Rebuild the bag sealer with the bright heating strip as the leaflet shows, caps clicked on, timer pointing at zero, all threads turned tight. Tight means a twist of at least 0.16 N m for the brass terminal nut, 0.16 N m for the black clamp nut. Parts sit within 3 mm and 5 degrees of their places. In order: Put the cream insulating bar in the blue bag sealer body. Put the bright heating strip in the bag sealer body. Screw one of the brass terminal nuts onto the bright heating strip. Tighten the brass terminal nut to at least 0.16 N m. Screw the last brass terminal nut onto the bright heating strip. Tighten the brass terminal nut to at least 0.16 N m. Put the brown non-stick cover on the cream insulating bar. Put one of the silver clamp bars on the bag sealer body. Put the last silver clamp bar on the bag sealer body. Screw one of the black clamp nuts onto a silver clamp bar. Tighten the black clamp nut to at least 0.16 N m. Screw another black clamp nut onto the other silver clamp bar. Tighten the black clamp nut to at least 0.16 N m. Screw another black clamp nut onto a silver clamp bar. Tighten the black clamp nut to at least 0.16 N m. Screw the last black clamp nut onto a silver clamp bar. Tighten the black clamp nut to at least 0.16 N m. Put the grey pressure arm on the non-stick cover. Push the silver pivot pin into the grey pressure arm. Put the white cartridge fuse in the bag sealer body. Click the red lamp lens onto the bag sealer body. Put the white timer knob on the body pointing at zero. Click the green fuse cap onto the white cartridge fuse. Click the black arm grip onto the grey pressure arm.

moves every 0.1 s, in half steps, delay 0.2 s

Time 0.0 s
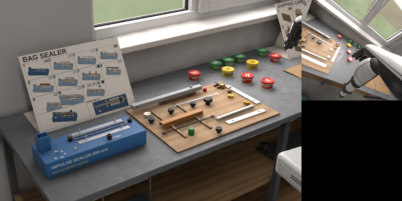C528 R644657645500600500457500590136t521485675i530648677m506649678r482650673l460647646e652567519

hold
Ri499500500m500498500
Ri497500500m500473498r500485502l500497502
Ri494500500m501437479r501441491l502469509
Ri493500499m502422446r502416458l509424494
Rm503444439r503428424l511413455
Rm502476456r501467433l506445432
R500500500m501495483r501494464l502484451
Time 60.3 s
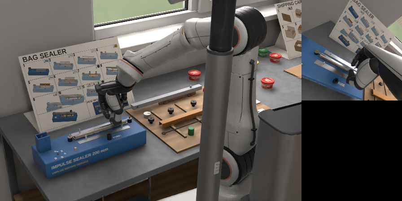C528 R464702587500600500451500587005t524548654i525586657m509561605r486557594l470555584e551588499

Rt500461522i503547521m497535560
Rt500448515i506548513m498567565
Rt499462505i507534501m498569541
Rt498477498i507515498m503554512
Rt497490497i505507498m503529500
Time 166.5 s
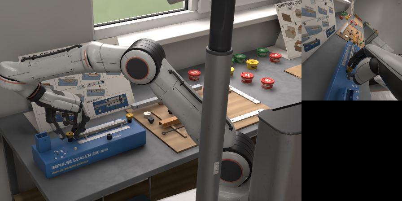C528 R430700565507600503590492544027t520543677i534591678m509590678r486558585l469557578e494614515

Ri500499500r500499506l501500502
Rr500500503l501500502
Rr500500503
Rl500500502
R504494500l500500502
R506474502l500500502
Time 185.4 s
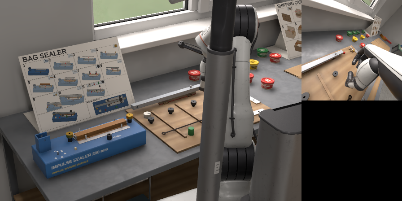C528 R563701658491599507555499583016t524540654i524592656m509561605r486557594l470555584e554594528

R577508552504520500500t500501500i500499500m500501500r500500501l500500501
R579510554504526500500t500499501i500502501m500500502
R579512554504530498500i500501500
R581514556504530498500m500500501
R581520556504530500500
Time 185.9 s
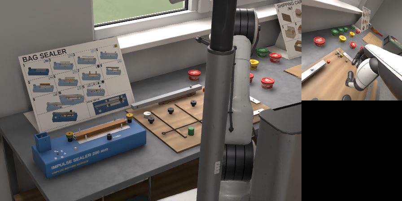C528 R582703672492599510571499571015t524540654i525592656m509562605r486557594l470556585e559601543

R572532549504526500500
R558542539504520498500
R533544522504512498500
R510540508
R500522500
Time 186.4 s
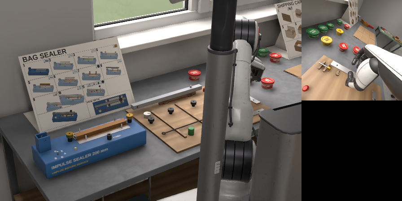C528 R599713683493599513584499555016t524540655i525593657m509562605r486557594l470556585e564613557

hold
hold
hold
hold
hold
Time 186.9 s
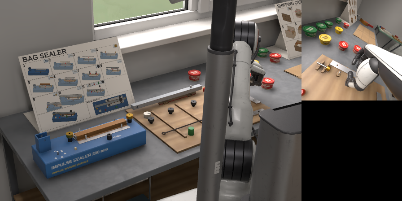C528 R599716684494599514584497555016t524540655i525593657m509562605r486557594l470556585e564614558

R498498496
R496496496
hold
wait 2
R500514498
R502530498
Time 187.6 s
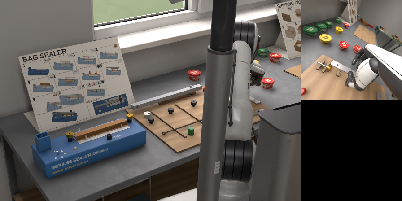C528 R598716684494599514584497555016t524540655i525593657m509562605r486557594l470556585e564613558

R502536496
R500526498
R498512498
hold
R500498496
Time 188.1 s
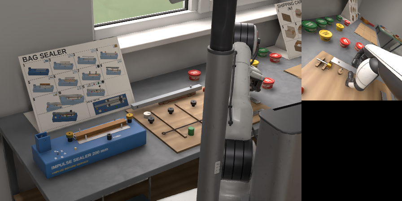C528 R599723683494599514584497555016t524540654i525593657m509562605r486557594l470556585e564616560

Rt500503500i500497500
R500498498t500505500i500495500
Rt500505500
Ri500495500
Ri501495500
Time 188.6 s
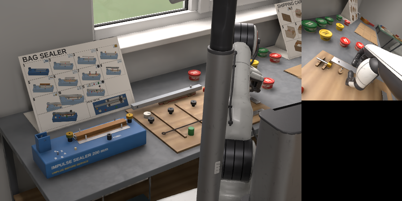C528 R599723683494599514584497554010t524545654i525589657m509562605r486557594l470556585e564616560

Rt500501500i501495500
Rt500502500i500499500
Rt500501499i500497498m500500499r500500499l500500499
Rt500502499m500500497r500501496l500500497
R500492498t501503498i501495498m500500496r500500496l501500496
R500484498m500500496r500500496
R500476498m500500496r500501497l501501497
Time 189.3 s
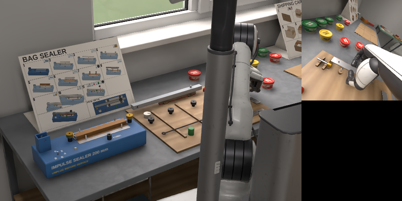C528 R599723683494599514584497555007t524546654i525585656m509562603r486558592l469556583e564616560

R500472498t500505498i500495498m500500496r500501497
R500466498t500506498i501495498m500500496r500501497l500501497
R500462498t500507498i501494498m500500497r499501497
R500472498m500501497r499501497l500501497
Rt501508497i501493497m500501497r499501497
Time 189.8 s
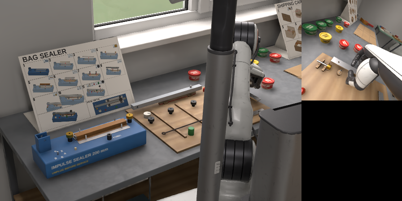C528 R599716683494599514584497554007t524545655i525585657m509562597r486558587l470557578e564613558

Rt501509496i501491496r500501497l500501498
Rt501510496m500500498r500501497l500501498
R496494496i502490496m500500498
R481488487500496498500t501511496i502490495m500501497r500501498l501501498
R465478474500490498500
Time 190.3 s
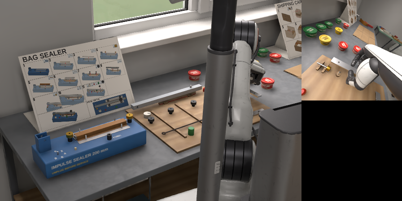C528 R598714683494599514584498554007t524546655i525585657m509563593r486559582l469559575e563613557

R444470461500482500500m500501498r500501498l500500498
R427466449500478502500
R415466444500476502500
R415470442498474502500
R413478442498474502500
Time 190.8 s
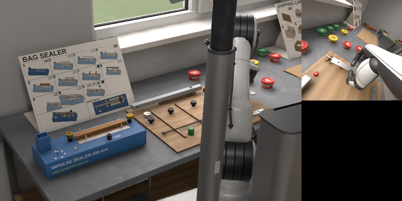C528 R585708674493599514575496566007t524546655i525585657m509564590r486560580l469559572e558602544

R413484440498474502500
R413488440498476502500
R411490438498476502500
R411490438496472502500
R413492440496470502500
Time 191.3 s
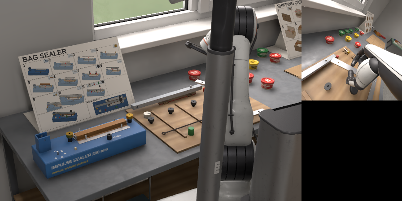C528 R558703657490599511556496583007t524546655i525585657m509564590r486560580l468559572e553594528

R411490440498470502500
R411492442498472502500
R411492442496472504500
R411492442496472504500
R411490442498472502500
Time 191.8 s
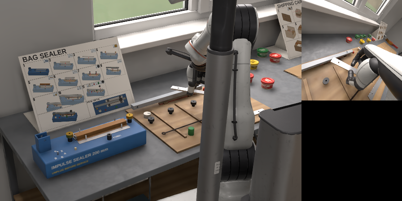C528 R537701643488599508535497594007t524546655i525585657m509564590r486560580l468559572e551590514

R413490440498472502500
R411492440496472502500
R409492440496472502500
R407492440496472502500
R411490442496472504500
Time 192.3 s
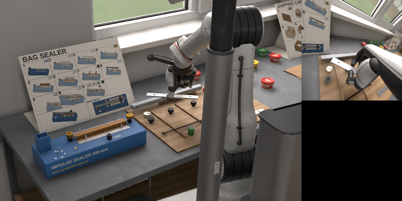C528 R513699627487599503510498599007t524546655i525585657m509564590r486560580l468559572e552588504

R413492444496470504500
R413490444498468502500
R413492442498472502500
R413492442496478504500
R411494442496478502500t502511495m500500499r499501499l501501500
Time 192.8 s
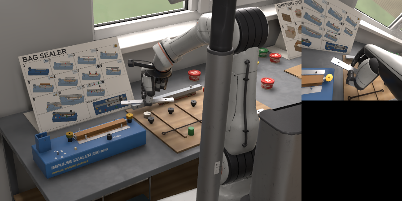C528 R487697610486599499481499598007t524546655i525585657m509564590r486560580l468559572e552588499

R409496440498474502500
R407500440498472502500
R409504442496472502500
R413510444496472502500
R421516448498474504500
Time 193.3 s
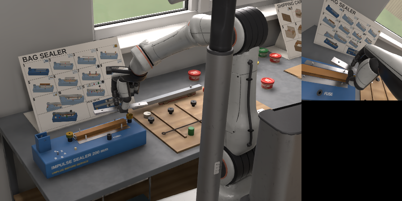C528 R465696596488599495461500592007t525546655i525584657m509564589r485561580l469560572e550588501

R442522463498482504500
R469526479
R488518491498498504500
hold
hold
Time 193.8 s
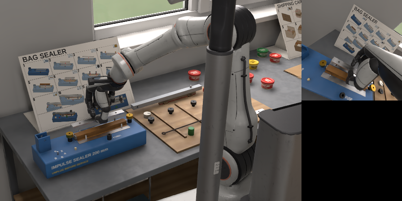C528 R450702586488599492447501585007t525546655i525584657m509564589r485561580l469560572e545589505

hold
hold
hold
hold
R504498502
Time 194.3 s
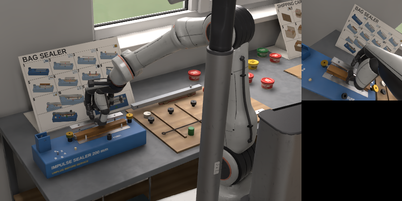C528 R449702586487599491447500585007t525546655i525584657m509564589r485561580l469560572e545589505

hold
hold
hold
R502504500500496500500
R502510500500492500500
R502512500
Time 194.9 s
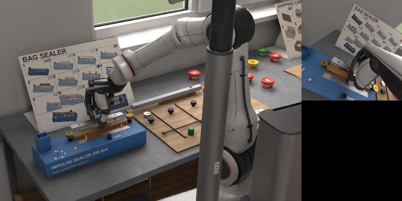C528 R450703586487599491446500584007t525546655i525584657m509564589r485561580l469560572e545589505

R502510500
R502506500
hold
hold
hold
